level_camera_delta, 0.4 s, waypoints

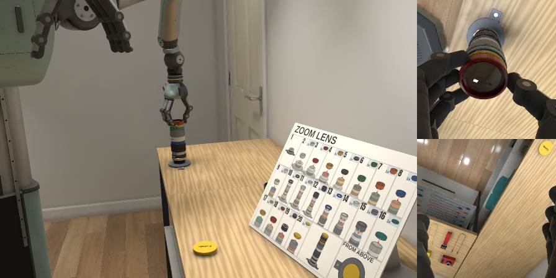R -215 15 752, 0 100 0, 77 0 64, 126, tips 0 -75 145, 23 74 147, 0 74 147, -23 74 147. L -135 331 1654, -1 100 0, 87 1 48, 48, tips 0 30 145, 23 -27 146, 0 -36 147, -23 -25 146. Base. Camera 1363, -1 24 97, 100 5 0

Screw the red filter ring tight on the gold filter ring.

R500500500 L500502497500562500485t500485496i500507498m500512498r500505499 B500500500
